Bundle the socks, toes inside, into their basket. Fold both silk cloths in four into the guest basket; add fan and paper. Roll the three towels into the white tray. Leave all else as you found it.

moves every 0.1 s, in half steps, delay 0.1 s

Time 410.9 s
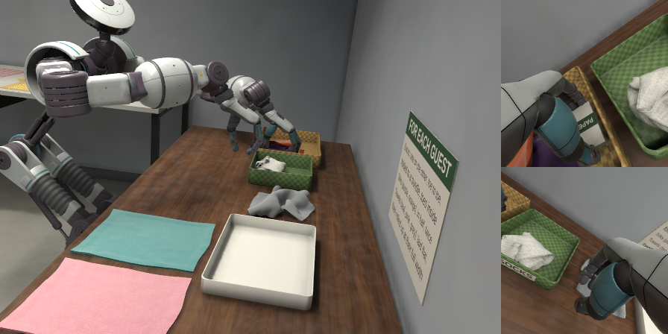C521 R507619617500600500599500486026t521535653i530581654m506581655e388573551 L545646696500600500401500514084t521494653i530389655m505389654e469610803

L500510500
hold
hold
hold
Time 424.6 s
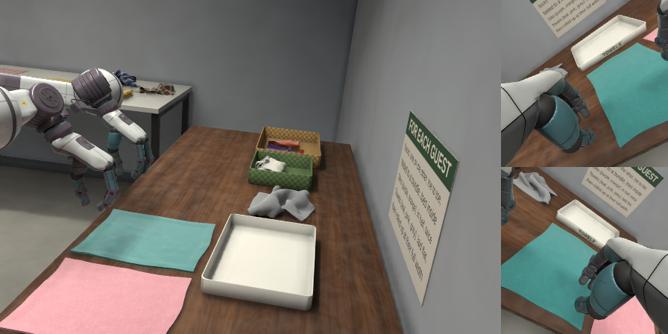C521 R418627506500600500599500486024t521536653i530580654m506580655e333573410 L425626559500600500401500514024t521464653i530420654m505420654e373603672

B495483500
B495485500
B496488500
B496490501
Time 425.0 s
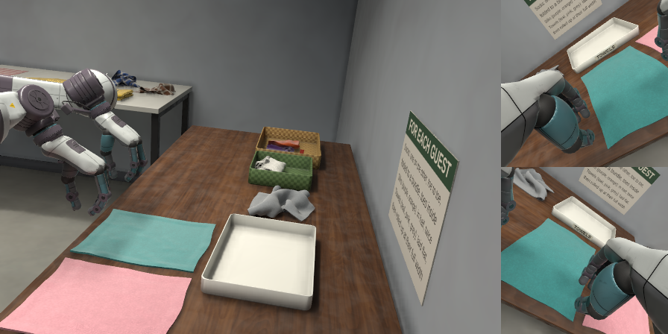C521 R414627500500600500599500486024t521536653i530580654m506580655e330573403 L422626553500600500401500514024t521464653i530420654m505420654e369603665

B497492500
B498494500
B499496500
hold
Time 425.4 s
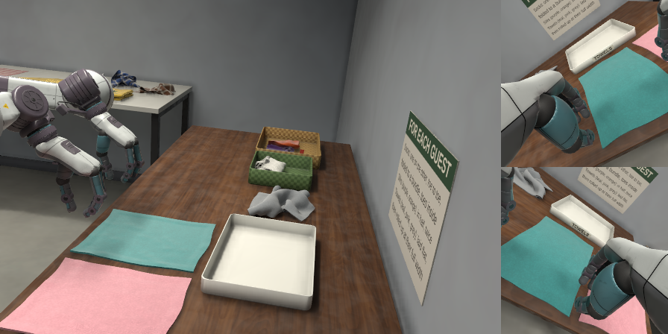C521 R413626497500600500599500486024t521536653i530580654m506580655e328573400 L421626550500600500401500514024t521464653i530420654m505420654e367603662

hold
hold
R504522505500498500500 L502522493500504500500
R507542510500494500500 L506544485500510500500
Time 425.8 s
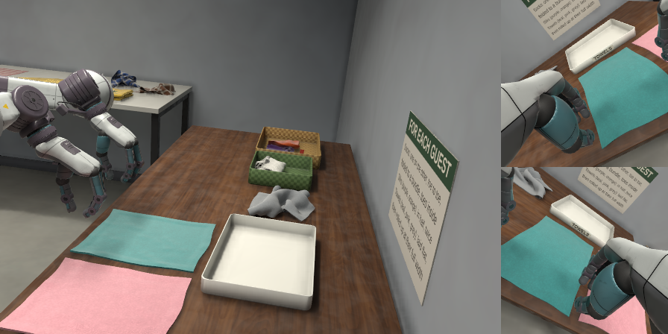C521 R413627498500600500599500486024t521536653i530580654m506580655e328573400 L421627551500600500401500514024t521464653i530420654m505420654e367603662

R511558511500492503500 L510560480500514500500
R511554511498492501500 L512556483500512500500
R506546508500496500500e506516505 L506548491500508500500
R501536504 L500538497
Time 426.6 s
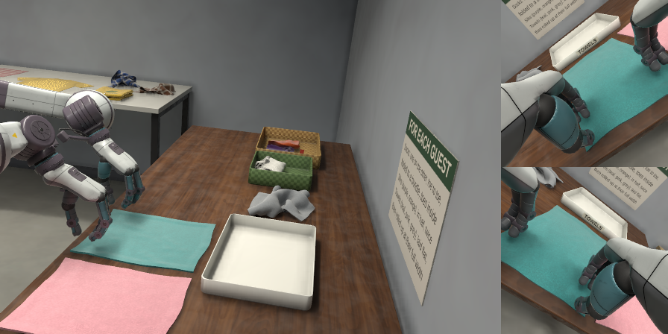C521 R415644500499600500600501491024t521536653i530580654m506580655e331581402 L422644547499600500403499523024t521464653i530420654m505420654e365611662

R500520500 L498520501
R500508500
L500500500
hold
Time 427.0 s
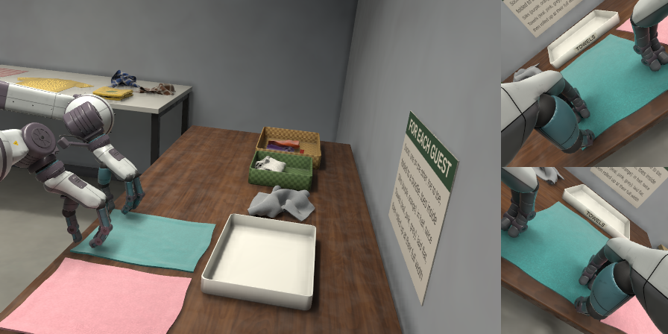C521 R415647500500600500600500491024t521536653i530580654m506580655e331584402 L422648547500600500403500523024t521464653i530420654m505420654e365613662

hold
hold
hold
L499500498
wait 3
R500506500 L500506500
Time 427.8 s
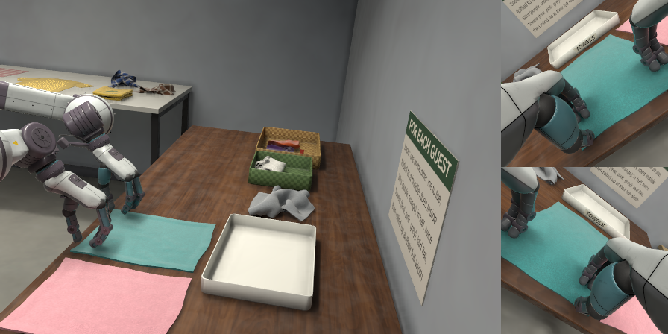C521 R415647500500600500600500491024t521536653i530580654m506580655e331584402 L422648546500600500403500523024t521464653i530420654m505420654e365613662

R500512500 L500512500
R500518500 L502518499
R500516500 L502516499
L500510500
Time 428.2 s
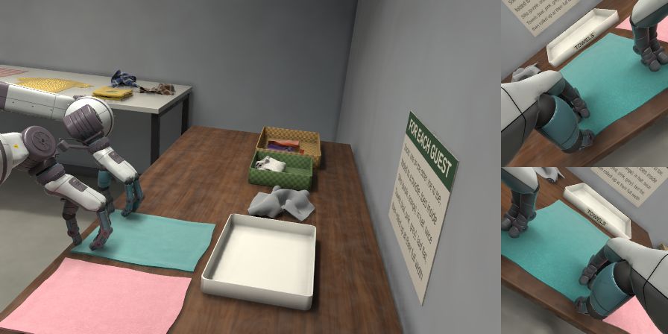C521 R415650500500600500600500491024t521536653i530580654m506580654e331585402 L423651546500600500403500523024t521464653i530420654m506420654e364615662

hold
hold
Li500500501
hold
R500504500m499501500 L500504500i501500501
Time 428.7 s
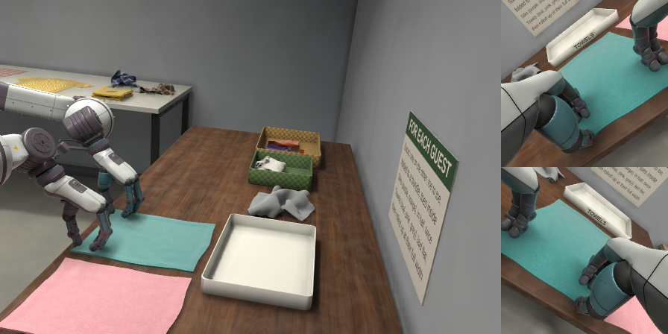C521 R415650500500600500600500491024t521536653i530580654m506580654e331586402 L422651546500600500403500523024t521464653i529420655m505420654e364615662

Re501494502
L500506500i501499500m501499501
hold
Lt500500501
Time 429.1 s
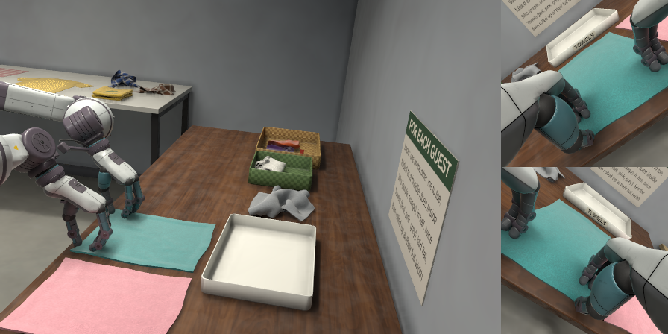C521 R415650500500600500600500491024t521536653i530580654m505580654e331585402 L422651546500600500403500523024t521464653i530420655m506420655e364615662

Li500499500
Rt500502500i500499501m500499501 Lt500499500i500502500m500501500
Rt500506500i500496500m500496500 L500506500500500500500t500496500i500505500m499505500
Ri500495500m500495500 Lt500494500
Rt500505500i500493500m500494500 Li500506500m500505500
Rt500505500m500495500 Lt500494500i500506500m500505500
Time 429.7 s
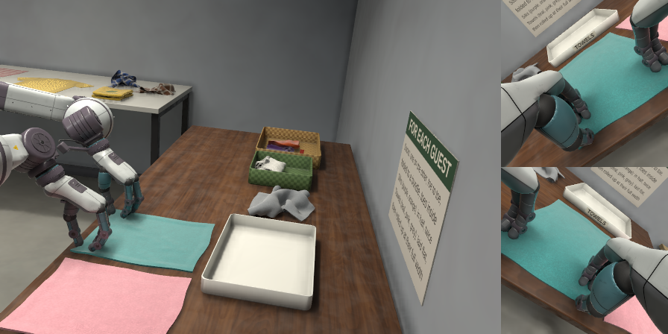C521 R415650500500600500600500491016t521541653i530577655m505577654e331585402 L422651546500600500403500523016t521461654i530424655m506424654e364615662

Rt500505500i500494500m500495500 Lt500494500i500506500m500505500
Rt500505500i500493500m500495500 Lt500494500i500506500m500505500
Rt500505500i500493500m500495500 Lt500494500i500506500m500505500
Rt500505500i500493500m500495500 Lt500493499i500507499m500505500
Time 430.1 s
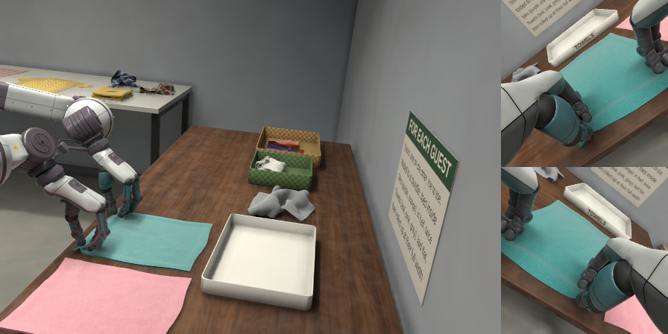C521 R415650500500600500600500491004t521546654i529570655m505571655e331585402 L422651546500600500403500523005t521455654i530431655m506430654e364615662

R500506500t500506500i500492499m500495500 Lt500492499i500507499m500505500
Rt500507499i500492498m500494500 Lt500492499i500507499m500505500
Rt500506499i500495499m500494500 Lt500496499i499502499m500505500
Ri500494498m500498499 Lt500494499i499504499m500501500
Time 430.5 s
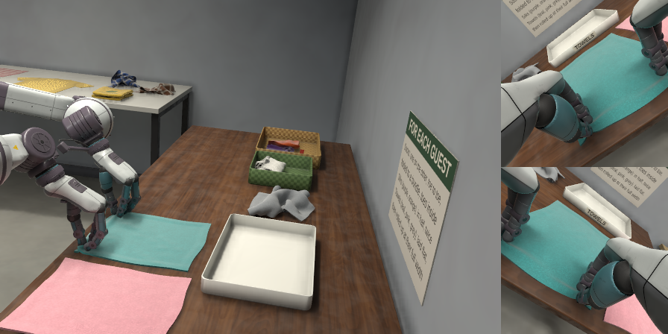C521 R415650500500600500600500491000t521547655i530566656m505566655e331585402 L422651546500600500403500523000t521453655i531434656m506435655e364615662

Rt500511497i500490497m501497498 Lt501488496i499507497m500503498
Rt501518495i500488496m501496497 Lt501482495i500510497m500504498
Rt502521493i499486495m501495497 Lt502478493i500512496m500505498
hold
Lm501504498
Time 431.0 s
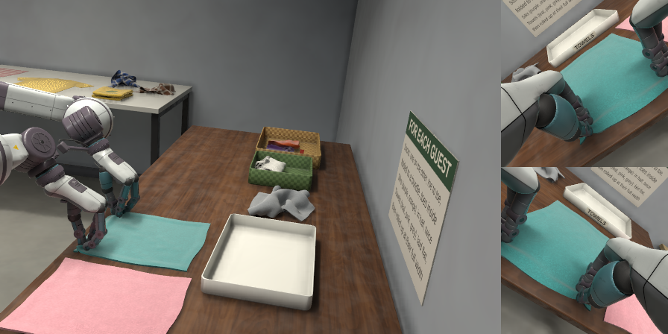C521 R415650500500600500600500491000t521548655i531564655m506564654e331585402 L422651546500600500403500523000t522452655i531437655m505437654e364615662

Ri499487495m500495498
hold
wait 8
R503498498500500503500 L501500502501500504500
R503492498502500506500 L503492500502500506500
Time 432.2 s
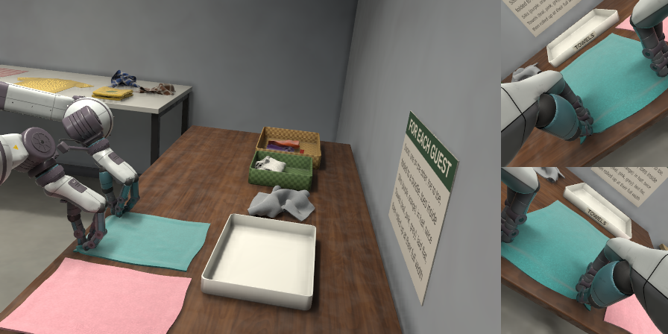C521 R415650500499600500600501491000t521548655i531563655m505564654e331584402 L422650546499600500403499523000t522452655i531437655m506438654e364614662

R505486496500500507500 L504486502500500507500
R504484495502500509500 L504484502502500509500
R506480498504500515500 L507482502501500517500
R509482496507500522500 L511482501500500523500
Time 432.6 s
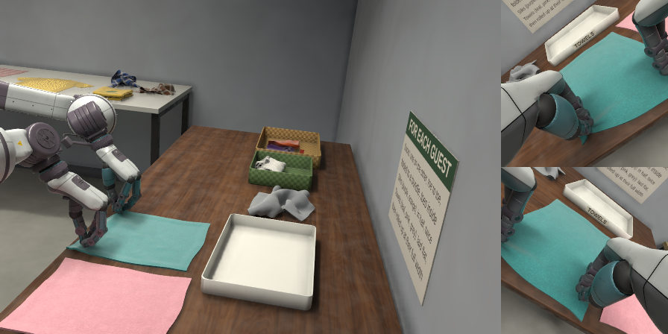C521 R416647499492600502599508491000t520552653i531562655m506561653e332583402 L423647547492600501403492523000t521450654i531440654m506437654e366612660

R514484495508500527500 L516482501499500528500e518480481
R515486493508498527500 L516484501499502528500e520480477
R515482496509498526500t502500500i499502500m500503501e515486513 L514482499499502528500e519482475
R515482496511500527500 L514484499499502528500
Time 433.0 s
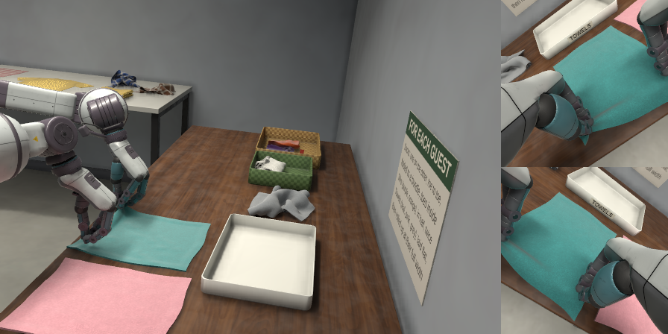C521 R417644499476597507597524493000t520552653i531562655m506561653e334581404 L425645547475597500406475523000t521450654i531439654m506437654e369610658

R515488496509500526500 L516486501499500526500
R515498496508498524500t502502499i500499499m500501500 L516496501499502526500
R516500495508498524500t501502499 L516500498499502526500
R518498497508498524500m500499500 L519500498499502526500
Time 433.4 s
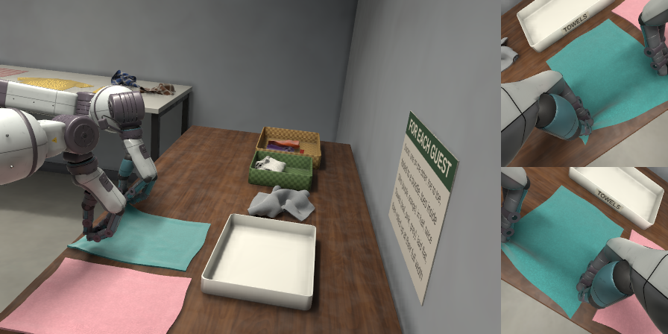C521 R420642498457589513590543496000t520551653i530565655m506564654e338581409 L427642547455589500414456525000t521450654i531439654m506437654e373608650

R518498497508498524500t501503499i500498499 L518498497498502524500
R516500495509498521500 L517498499499502521500
R510500497505500514500 L510500500500500513500
hold
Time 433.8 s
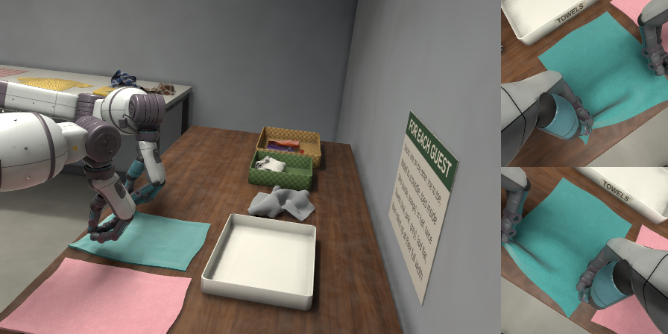C521 R422641497445582518583556500000t520552653i530565654m506564654e342583413 L430642546442582500421444526000t521450654i531439654m506437654e376608645

R498498501500500500500
L499498498500500500500
hold
hold
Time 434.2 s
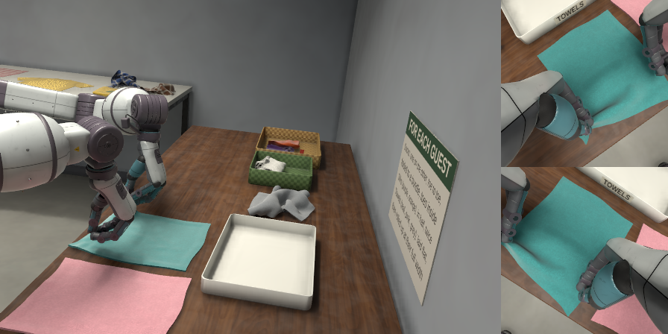C521 R422641498445581518583556500000t520552653i531565654m506564654e343583413 L430641546442582500421444526000t521450654i531439654m506437654e376608644

hold
hold
Rt501502499
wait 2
R492500503497500490500 L491502502500500490500
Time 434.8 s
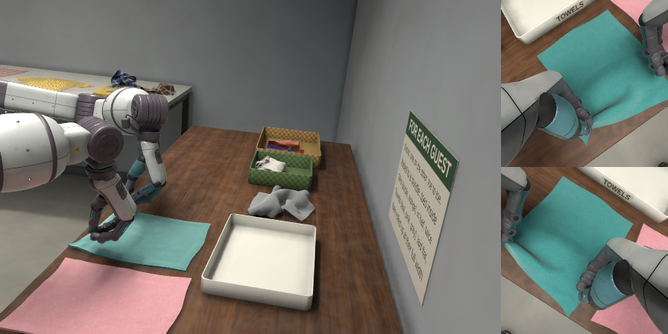C521 R422641498445582518583556500000t520551653i530565654m506564654e342583413 L430641546442582500421444526000t521450654i531439654m506437654e376608644

R485500507493502480500t501498500i500503500m500504500e483484481 L483504501501500479500t503474490i498514494m500507497
R479498509489502473500t501486501i501515502m500513501 L476502501501498472500t504465485i497520491m501510495
R479496509491502472500t501475501i501522501m500518501 L476502501501498472500t504465484e480498540
R480498510492502473500t501477500i500522500m500520500 L478504501499498473500i497519491
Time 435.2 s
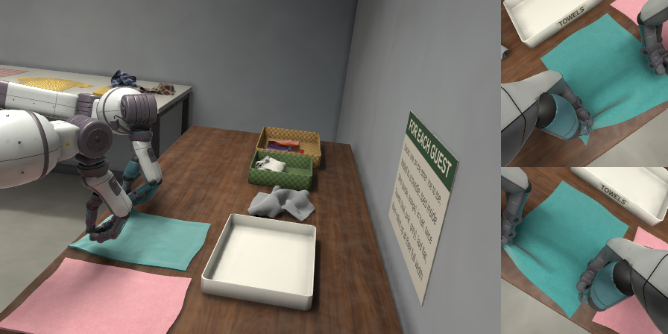C521 R420641499457589513590544496007t520545653i531573655m506571655e338580409 L427642546455589500414456525000t521449654i531441654m506437654e373608651

R483500508492502473500i499513499m500515500 L480506500499498473500
R483502508491502472500 L481512502501498472500
R482502506491502472500t500499500 L481516502501498472500
R482502506491500472500i499500500 L481518502500498470500
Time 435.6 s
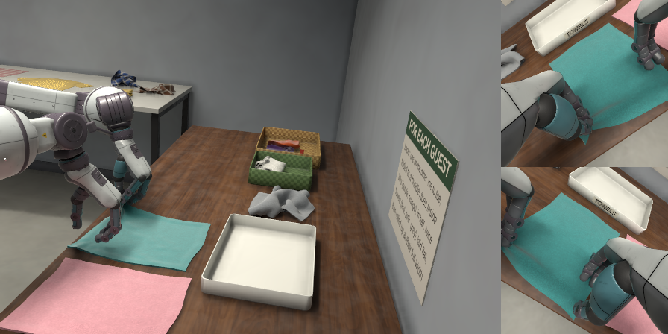C521 R417641500476597508597525493043t521526653i530590655m506589655e334579405 L424644547474596500406474523000t521449654i530439654m507437655e369610657

R483504508491500472500e486494488 L481518502500500470500
R483504508489500473500e490498490 L481518502500500470500
R485502507491500474500e492502493 L482516503501500472500
R491502504495500484500 L488512501501500482500
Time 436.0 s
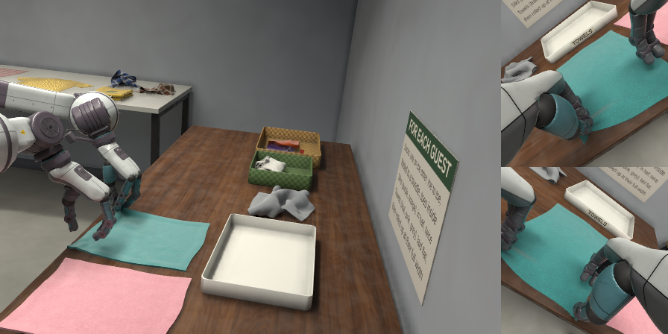C521 R414642501495600501599505491043t521526653i529590655m506589655e332579402 L421648547495600500403495523000t521449654i530439654m507436655e364613663

Lm500511494
hold
L500502500
hold
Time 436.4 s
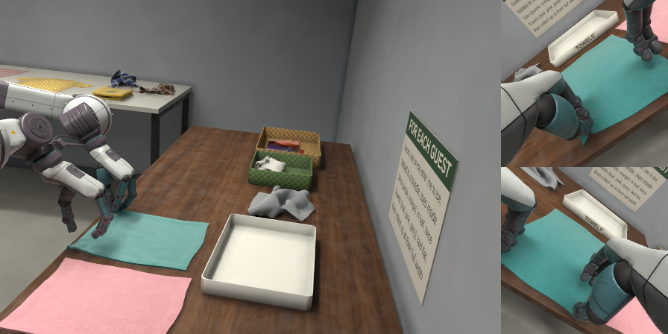C521 R414642502500600500600500491043t521526653i529590655m506589655e331580402 L420649547500600500403500523000t520449654i530439654m506437655e364613663

hold
hold
L498500501
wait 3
L500498500t504470487i499515493m500507495
L500496500t503491495i500499498m500494498
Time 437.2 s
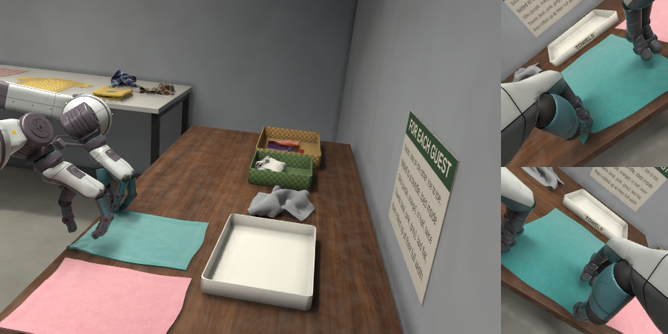C521 R414642502500600500600500491043t521526653i529590655m506589655e331580402 L420649547500600500403500523000t520449654i530439654m506437655e364613664

L500494500t502513500i500481501m500478501
L500494500t502522500i499474500m500483500
L500494500t502524502i500481501m500483501
L500492500t499518500i499487500m500490500
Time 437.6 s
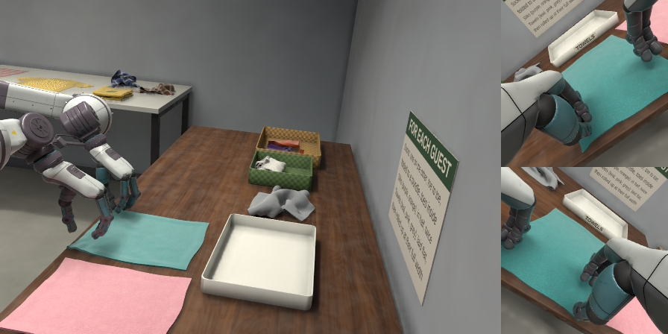C521 R414642502500600500600500491043t521526653i529590655m506589655e331580402 L420648547500600500403500523022t522461653i530419655m506418655e364613664

L502488499t499508500m500494500
L502486499m500497500
L502486499
L503486500
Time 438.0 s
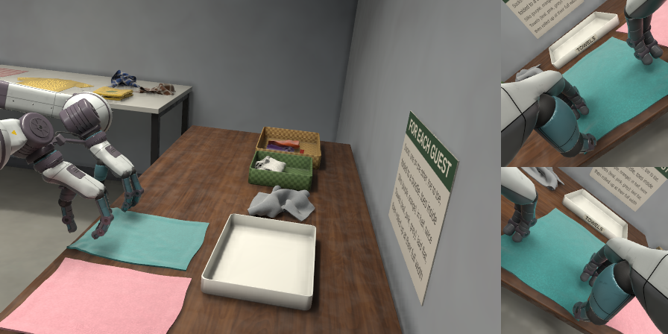C521 R414642502500600500600500491043t521526653i529590655m506589655e331580402 L420645547500600500403500523042t521473653i529411655m506411654e364612663

L503484500
L503486500
L502492499
Le503492500
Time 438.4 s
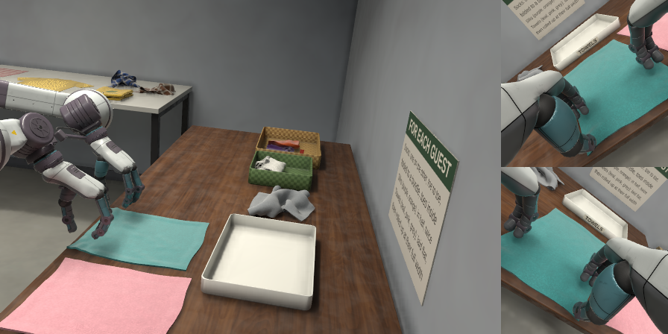C521 R414642502500600500600500491043t521526653i529590655m506589655e331580402 L421643547500600500403500523042t521473654i529411655m506411655e365611663

hold
hold
hold
R503508500t500498500i500503500m500503500 L503506500t500502500i500498500m500498500
